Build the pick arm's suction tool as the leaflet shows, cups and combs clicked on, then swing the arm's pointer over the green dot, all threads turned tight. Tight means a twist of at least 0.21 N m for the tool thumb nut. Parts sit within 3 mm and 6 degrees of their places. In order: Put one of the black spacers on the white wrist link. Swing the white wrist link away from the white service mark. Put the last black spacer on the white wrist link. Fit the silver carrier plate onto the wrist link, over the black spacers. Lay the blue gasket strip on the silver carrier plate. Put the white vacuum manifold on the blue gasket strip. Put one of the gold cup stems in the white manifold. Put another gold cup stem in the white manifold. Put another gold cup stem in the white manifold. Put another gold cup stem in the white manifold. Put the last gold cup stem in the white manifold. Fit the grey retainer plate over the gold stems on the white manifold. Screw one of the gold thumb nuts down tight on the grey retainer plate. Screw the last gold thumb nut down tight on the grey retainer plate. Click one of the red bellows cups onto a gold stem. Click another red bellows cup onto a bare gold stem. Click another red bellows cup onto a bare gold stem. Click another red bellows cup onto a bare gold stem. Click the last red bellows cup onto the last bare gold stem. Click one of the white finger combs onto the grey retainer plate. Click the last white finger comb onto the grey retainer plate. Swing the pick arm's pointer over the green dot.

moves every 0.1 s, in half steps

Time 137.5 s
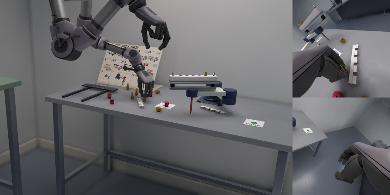C516 R510538549501600500598499479033t515523624i523571625m505571625r489540566l473537559e428544566 L501629710500600500431500573009t515466624i521444625m505440625r489460566l473462559e414546732

Lt500496500i500504500m500505500
Lt500496500i500504500m500505500
Lt500501500i500504500m500501500
Lt500497499i500500499m500501499
Lt501492497i500501499m500503498r500500498l500500499
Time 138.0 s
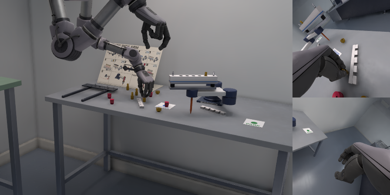C516 R510538549501600500598499479033t515523624i523571625m505571625r489540566l473537559e428544566 L501629710500600500431500573005t515465624i521446625m505443625r489460566l473462559e414546732

Lt501490497r500500497l500500497
L500500500498498499500i500503499m500504498
Lt500493498r500500497l500500498
L500500500500500500500m500505498r500500497l500500498
Ll500500498
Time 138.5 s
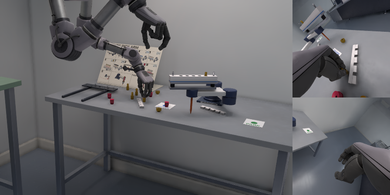C516 R510538549501600500598499479033t515523624i523571625m505571625r489540566l473537559e428544566 L501629710500600500431500572003t515463624i521446625m505443625r489460561l473462555e414546732

Lr500500497l500500498
L500498500
L500488500r500499497l500499498
L500474500
L503464499
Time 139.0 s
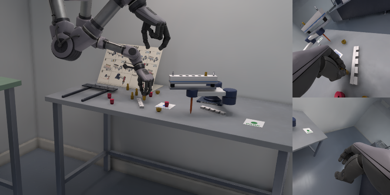C516 R510538549501600500598499479033t515523624i523571625m505571625r489540566l473537559e428544566 L502626710500600500431500572003t515463624i521446625m505443625r488459557l473462553e413546733

L508458493500502500500r500499499l500499499
L529444478500504500500
L553430461500508500500
L568426451500510500500r500499499l500499499
L570428451500510500500t500493498i500504499
